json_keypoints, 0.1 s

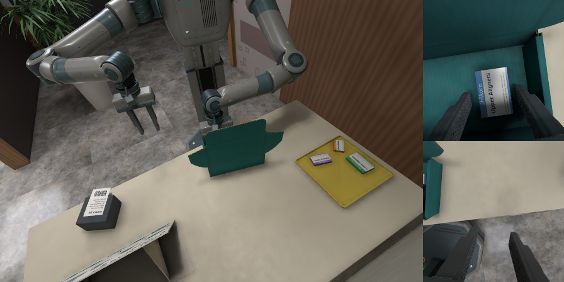R 511 -302 248, 0 0 -100, 1 -100 0, 50. L 550 -49 54, 14 0 -99, 0 -100 0, 72. Base. Camera 1138 -107 790, -67 3 -74, 20 97 -14
{"right": {"points": [511.5, -302.3, 367.7, 510.8, -267.0, 247.8, 511.2, -336.9, 247.6]}, "left": {"points": [533.3, -48.2, 172.5, 550.2, -94.3, 53.8, 550.1, -2.8, 53.5]}, "base": [0.0, 0.0, 0.000]}

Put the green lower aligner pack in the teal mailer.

{"right": {"points": [511.3, -302.1, 367.6, 510.6, -266.9, 247.7, 511.0, -336.8, 247.5]}, "left": {"points": [533.4, -37.7, 229.1, 550.3, -83.5, 110.3, 549.8, 8.1, 110.2]}, "base": [-0.1, 0.0, 0.000]}
